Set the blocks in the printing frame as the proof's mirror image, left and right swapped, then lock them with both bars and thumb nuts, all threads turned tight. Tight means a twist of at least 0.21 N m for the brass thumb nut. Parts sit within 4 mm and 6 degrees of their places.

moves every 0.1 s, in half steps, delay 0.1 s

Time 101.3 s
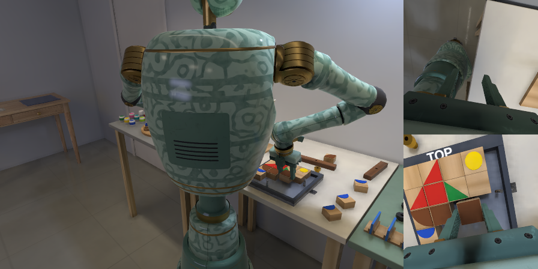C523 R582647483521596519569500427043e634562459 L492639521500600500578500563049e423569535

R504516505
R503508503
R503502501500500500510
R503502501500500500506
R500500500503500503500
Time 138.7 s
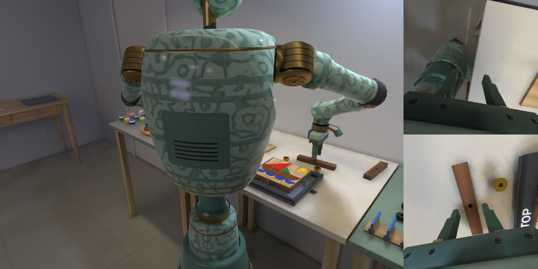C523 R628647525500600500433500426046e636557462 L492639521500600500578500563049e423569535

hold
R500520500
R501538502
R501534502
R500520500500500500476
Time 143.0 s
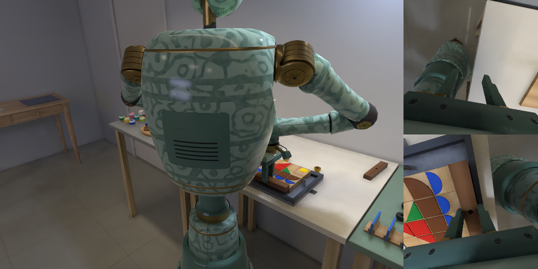C523 R561646477500600500428500431030e628574456 L492639521500600500578500563049e422569535

hold
R500500500
hold
hold
hold
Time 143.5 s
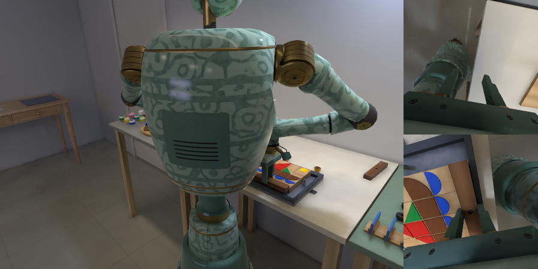C523 R561646477500600500428500431030e628574456 L492639521500600500578500563049e422569535

hold
hold
R499500498500500500510
R499500498500500500507
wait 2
R500498500
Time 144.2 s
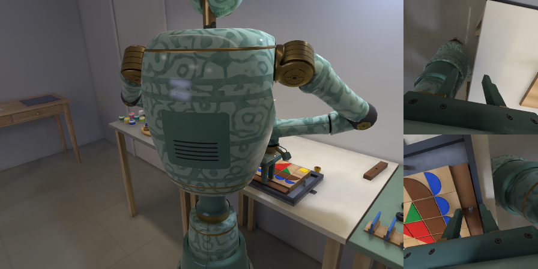C523 R561646477500600500428500431037e628574456 L492639521500600500578500563049e422569535

R500480500
R503462501500500500509
R517468503503494501500
R535486508503488503500
R568496513504478505500
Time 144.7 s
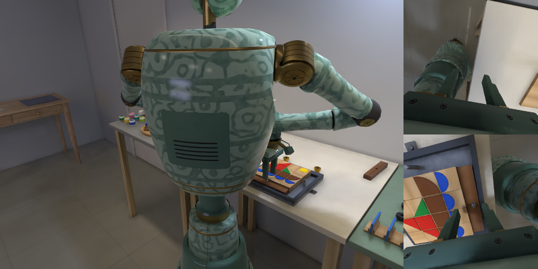C523 R563640477499600501430500429046e630571455 L492639521500600500578500563049e422569535

R598498521505468506500
R613498525505462506500
R617498525503462507500
R619498525503460505500
R618500527502460504500
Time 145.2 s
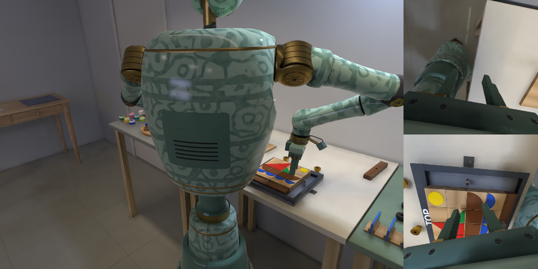C523 R594640484491600503458499409046e642547439 L492639521500600500578500563049e422569535

R618500527501460502500
R618500527500460500500
R617500525501460497500
R619502525501458497500
R621502524500458496500
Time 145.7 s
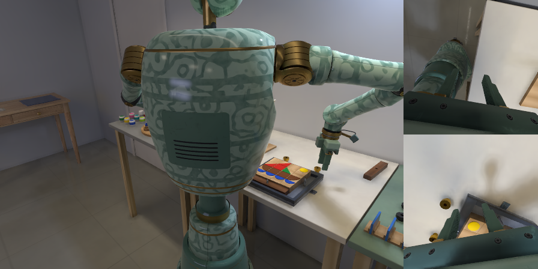C523 R623640491490600501490500401046e643541435 L492639521500600500578500563049e422569535

R619502525501458493500
R618502523502458490500
R617502521501458488500
R619504520502458486500
R618506518506456484500
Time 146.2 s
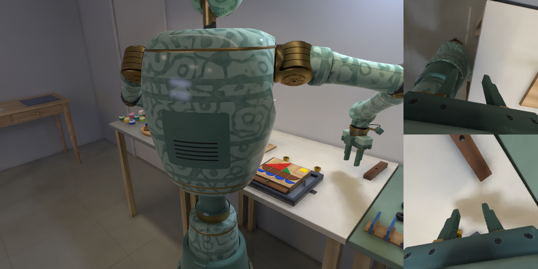C523 R660641498499600500532500405046e642544442 L492639521500600500578500563049e422569535

R614512514508458483500e495518533
R606520511509460481500
R578522508508468483500
R546524503504480489500
R521516502502490495500
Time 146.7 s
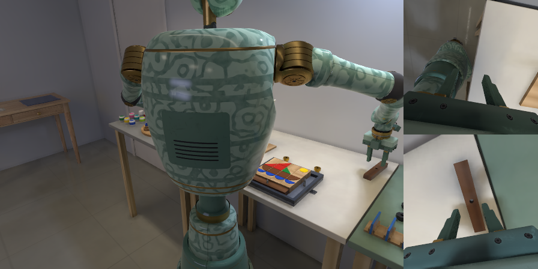C523 R683645501510599508558501419046e641550449 L492639521500600500578500563049e422569535

hold
R499502498
hold
R499502498
R496518502
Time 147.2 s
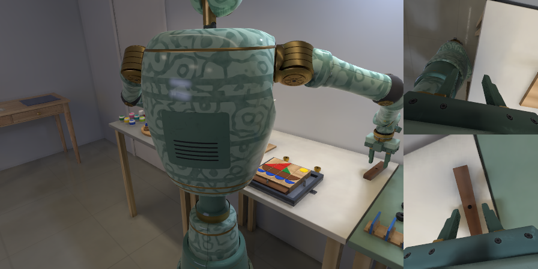C523 R685647501511599509560500420046e640552450 L492639521500600500578500563049e423569535

R495538503
R496536502
R498522501500500500476
hold
R497502499
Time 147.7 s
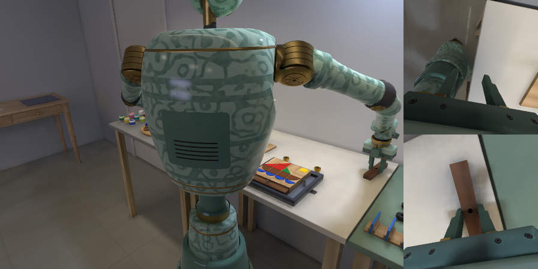C523 R684654502511599508560500420029e638557454 L492639521500600500578500563049e423569535

hold
R500500500
R500492500
R500480500
R500458500
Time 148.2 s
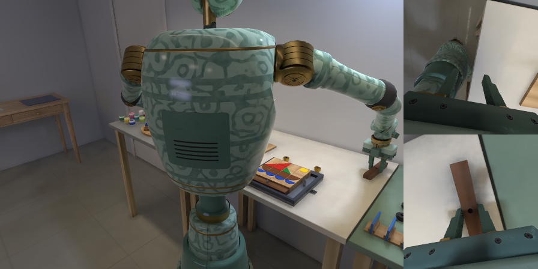C523 R684652502511599508560500420030e638556453 L492639521500600500578500563049e423569535

R497440499
R489446496
R477464493
R449478486500498500500
R419482478500496500500
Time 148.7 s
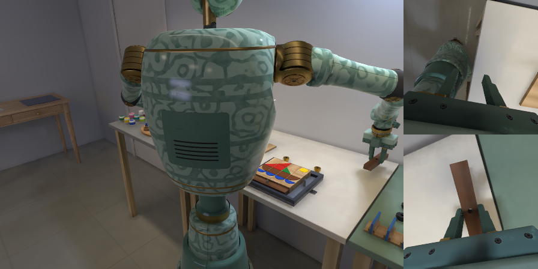C523 R678641500512599509561500421030e642546443 L492639521500600500578500563049e423569535

R395488467500496500500
R380496463500494500500
R372500462
R371500463499496503500
R371500463501494502500
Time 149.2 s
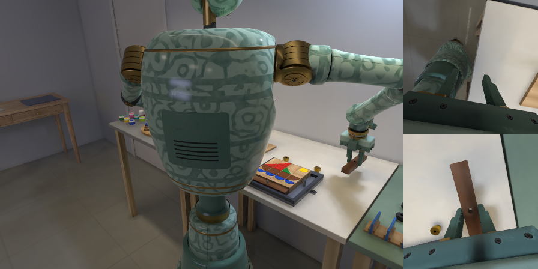C523 R647639491512599509564500423030e643537431 L492639521500600500578500563049e423569535

R372500462501494502500
R372502462498496501500
R372502462498496501500
R373500464501496502500
R380500465501496502500
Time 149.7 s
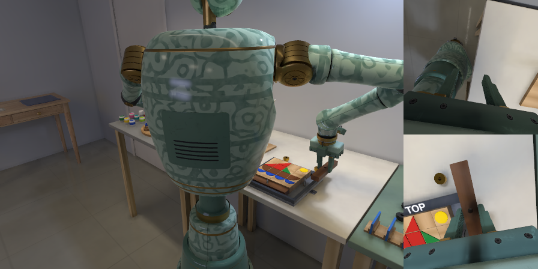C523 R615639481511599510567500426030e642539430 L492639521500600500578500563049e423569535

R406502473500496500500e497538528
R439502482
R471502494
hold
R499500498
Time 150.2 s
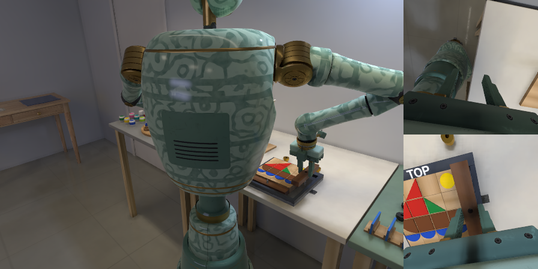C523 R597640476511599510569500428030e642547435 L492639521500600500578500563049e422569535

hold
hold
R501502497
R501508497
R501510497
R499510498
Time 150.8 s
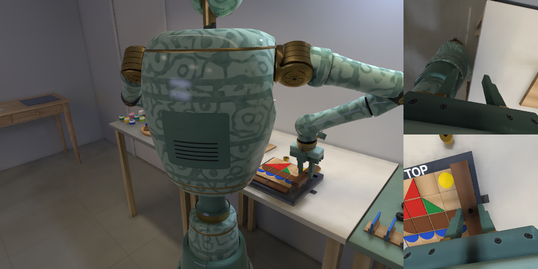C523 R597641475511599510569500428030e641547435 L492639521500600500578500563049e422569535

R499510498
R499510498
R500510500
R500510500
R500510500
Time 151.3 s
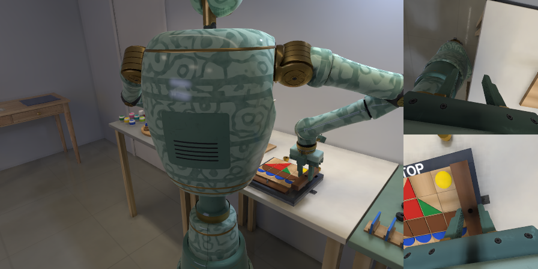C523 R597644475511599510569500428030e641549436 L492639521500600500578500563049e422569535

R500510500
R500508500
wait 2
R500498500
hold
R500500500
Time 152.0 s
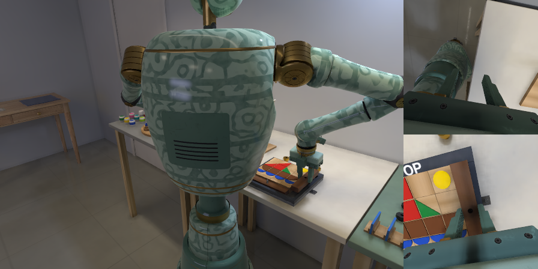C523 R597646475511599510569500428030e641550437 L492639521500600500578500563049e422569535

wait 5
R500500500500500500510
R500500500500500500507
hold
hold
R500494500
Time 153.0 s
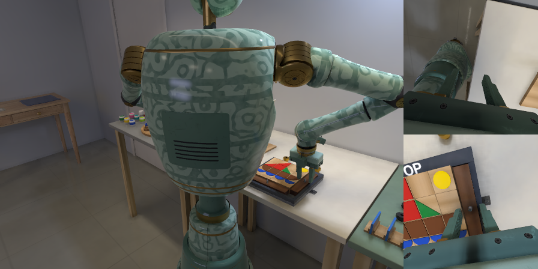C523 R597646475511599510569500428037e641550437 L492639521500600500578500563049e422569535

R499478498
R501466502500498500507
R509476511498492501500
R523492527497480503500
R542500549494464505500
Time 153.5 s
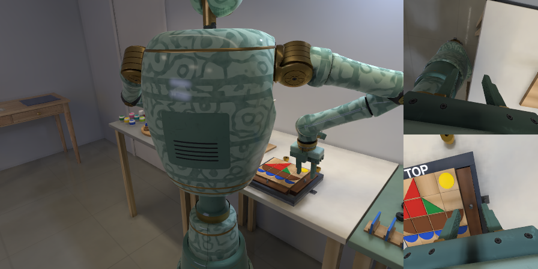C523 R599641477509599510572500431044e642546435 L492639521500600500578500563049e422569535

R556502564492452506500
R564502576492444506500
R565504580491440504500
R565512578491440504500
R559520570490446502500
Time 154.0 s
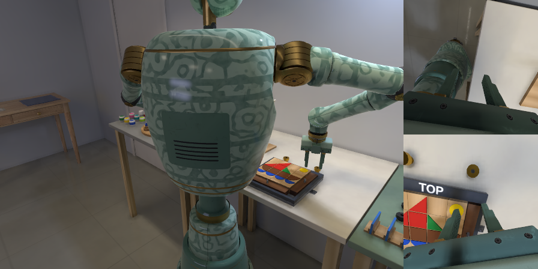C523 R613642494502600505594500467044e642545440 L492639521500600500578500563049e422569535

R543522551494460501500
R525520530496476500500
R510512513
R501504502502496499500
hold
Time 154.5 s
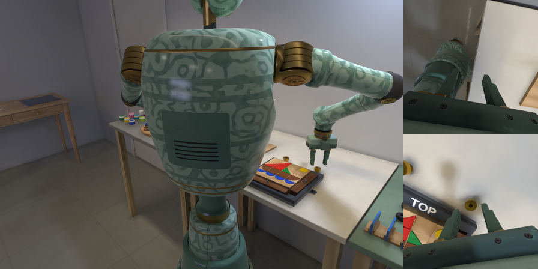C523 R623647506500600499600500498044e641550450 L492639521500600500578500563049e422569535

R501498497500500500500
hold
R500500500
R500504500
R500522500
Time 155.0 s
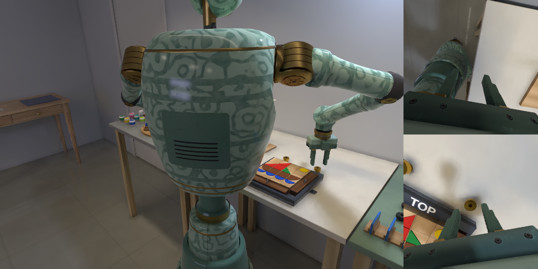C523 R623647506500600500600500498044e641550450 L492639521500600500578500563049e422569535

R500536500501500497500
R498532501
R498518501500500500475
R500506500
hold
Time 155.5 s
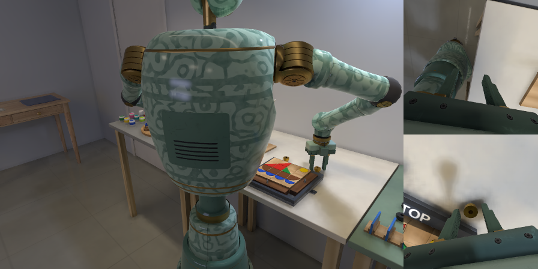C523 R623653506500600500600500498025e639554452 L492639521500600500578500563049e422569535

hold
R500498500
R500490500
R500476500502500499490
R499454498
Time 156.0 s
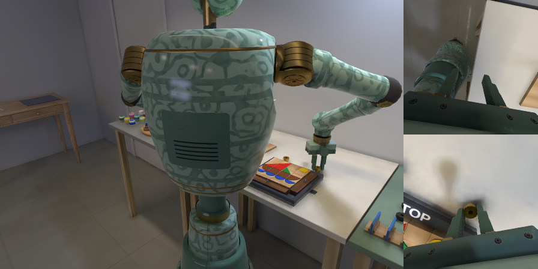C523 R623651507500600500600500498025e640553451 L492639521500600500578500563049e422569535

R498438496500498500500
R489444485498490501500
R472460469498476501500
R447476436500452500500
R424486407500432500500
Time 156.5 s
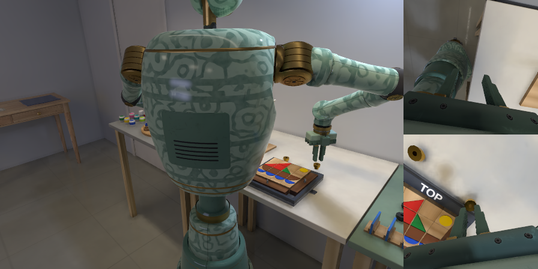C523 R617639499501600501598499518015e642545443 L492639521500600500578500563049e422569535

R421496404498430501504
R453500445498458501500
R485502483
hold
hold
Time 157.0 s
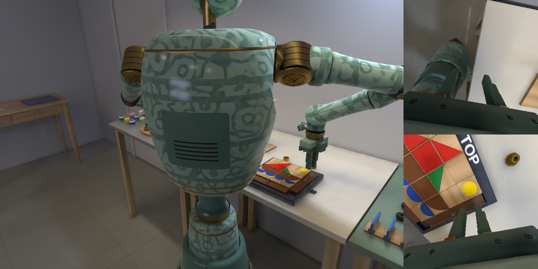C523 R606638486501600500587499549019e642544437 L492639521500600500578500563049e422569535

hold
R502500504503512501525
R505500511508528503500
R511502519516552506500
R514504526522572505500
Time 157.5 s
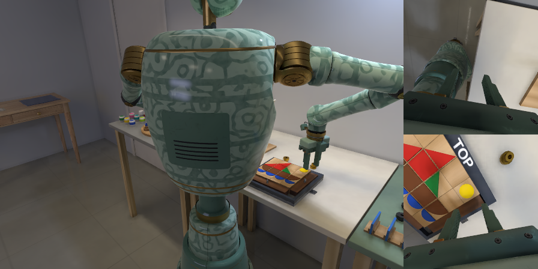C523 R607639488499600504594499535044e642543437 L492639521500600500578500563049e422569535

R516504530525580502500
R517504532526582499500
R516502535526584495500
R516502535526584490500
R518504534525584486500
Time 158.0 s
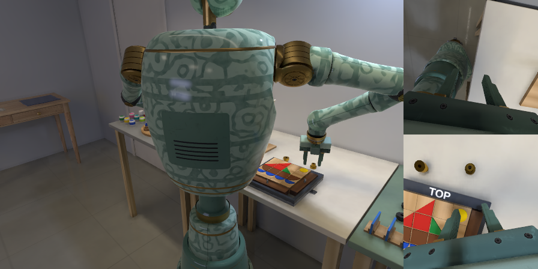C523 R612640497515595526589499453044e642547437 L492639521500600500578500563049e422569535

R517504532521584484500
R518504534519586480500
R518504534516586477500
R517506532511586475500e461572577
R516508530505584473500
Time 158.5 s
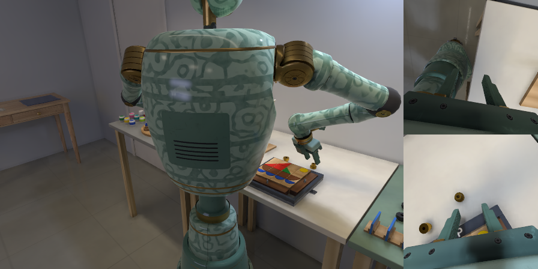C523 R617642506550585514528500404044e635564451 L492639521500600500578500563049e423569535

R517508532501584473500
R516510530497584475500
R513514529494578477500
R513514527493568479500
R508510518493548485500
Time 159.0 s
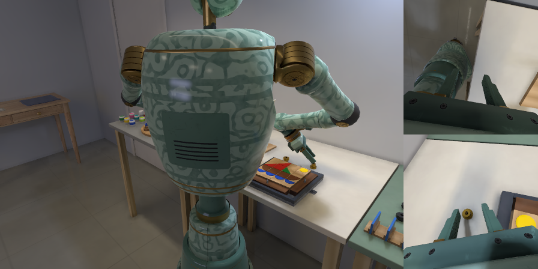C523 R621645514563573473461499408044e622576469 L492639521500600500578500563049e423569535

R504506509496530491500
R502504504498514496500
hold
hold
hold
R505512497
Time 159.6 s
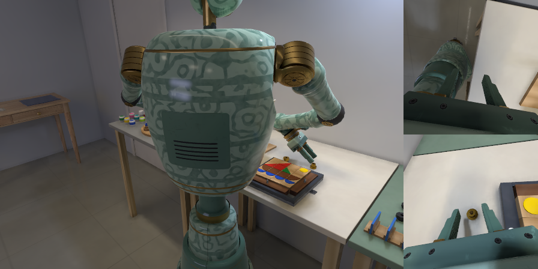C523 R622646516560568458444500417044e614578478 L492639521500600500578500563049e423569535

R509526496502500499500
R507532497
R504530498
R499526498
R497518499501498502475
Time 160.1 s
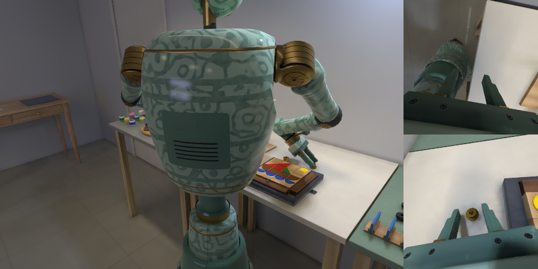C523 R624653516561568459444500417044e611581479 L492639521500600500578500563049e422569535

R500508500
R500502500500500500500
hold
R499500498
R499492498
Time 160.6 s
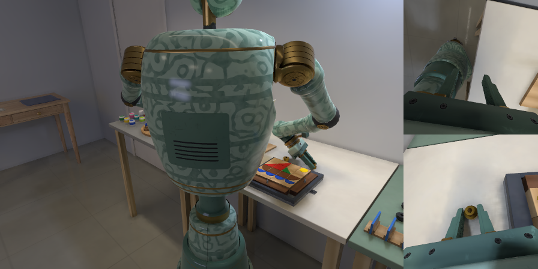C523 R624655516561568459444501417026e611581479 L492639521500600500578500563049e422569535

R501484497502500504490
R504480500514500520500
R506480499527502540500
R510484498537502556500
R511488499543500566500
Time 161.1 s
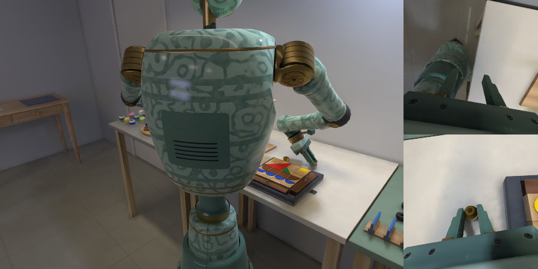C523 R624651516549580467444500417025e620577472 L492639521500600500578500563049e422569535

R510492502547500569500
R510496502548500570500
R508500503548500570500
R509502505550500570500
R511508504548502566500
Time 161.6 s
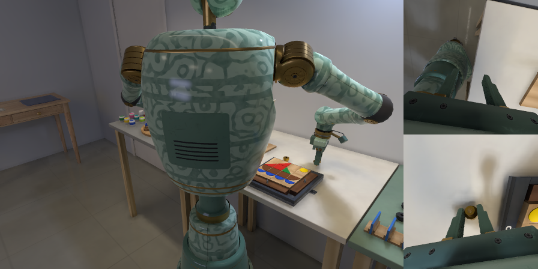C523 R626650516489599505444498417025e635565447 L492639521500600500578500563049e422569535

R513510505544504561500
R511512504535502548500
R505514502525502530500
R500512500514502516500
R499510498504500505519
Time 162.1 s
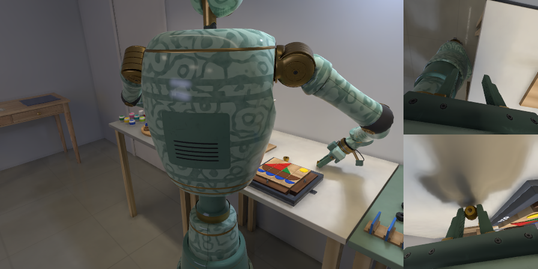C523 R629653517445575537444500417025e630573442 L492639521500600500577500563049e422569535

hold
hold
hold
R500498500
R500488500
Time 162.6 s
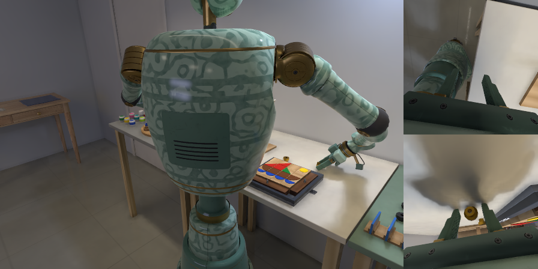C523 R629654517444573539444500417044e629575443 L492639521500600500578500563049e423569535

R500476500497500497500
R500472500488500483500
R497474499476500467500
R496480500464498450500
R496486500456498437500
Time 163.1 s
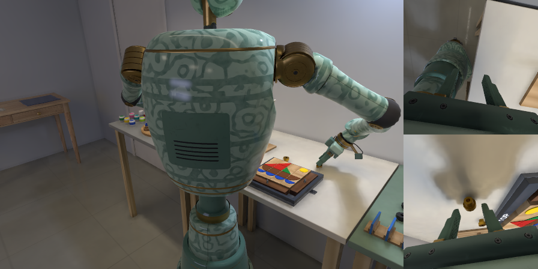C523 R628649517462589524444499417044e635564441 L492639521500600500578500563049e423569535

R498492501451500428500
R503496501450500424500
R505498502450500424500
R503498501450500424500
R501500502449500422500
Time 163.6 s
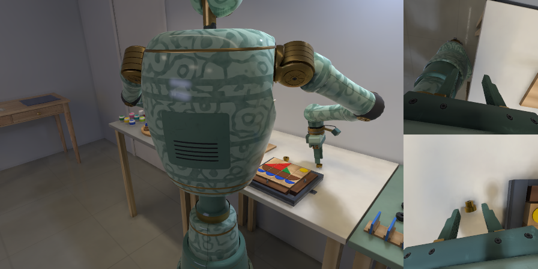C523 R628648517529594480444500417044e630569462 L492639521500600500578500563049e423569535

R499500503447500423500
R496498502450498430500
R496498500457498440500
R497498499474498463500
hold
